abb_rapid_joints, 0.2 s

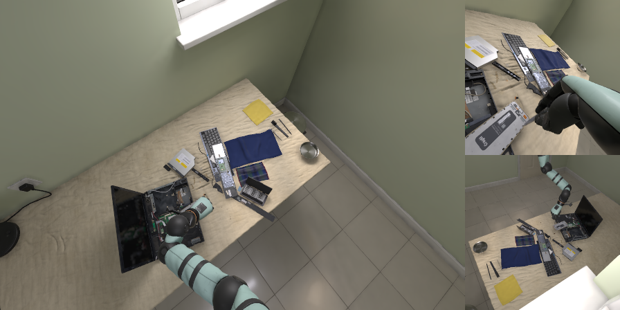R joints -28 15 59 75 -57 33, 410 22 880, 0 8 -100, 26 -96 -8, 0, tips 15 38 124, 21 53 125, 5 51 124, -12 43 55, -28 40 51. Torso joints 596. Base. Camera 246 -34 1777, 30 -22 -93, -59 -81 0
MoveAbsJ [-28.2,14.7,58.7,75.5,-57.0,32.8], vmax, fine, tool0;
g_MoveTo 0.0;
Set_thumb [14.9,38.1,123.8];
Set_index [21.0,53.4,125.2];
Set_middle [5.0,50.8,124.2];
Set_ring [-11.8,42.9,55.3];
Set_little [-27.7,39.9,50.8];
Set_torso [595.8];
Set_base [0.0,0.0,0.0];

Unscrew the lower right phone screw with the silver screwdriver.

MoveAbsJ [-28.2,14.8,58.4,75.1,-56.9,33.2], vmax, fine, tool0;
Set_thumb [16.5,47.5,120.6];
Set_index [20.0,43.2,120.9];
Set_middle [5.0,49.8,123.1];
Set_ring [-11.6,42.1,55.8];
Set_little [-27.5,39.9,50.7];
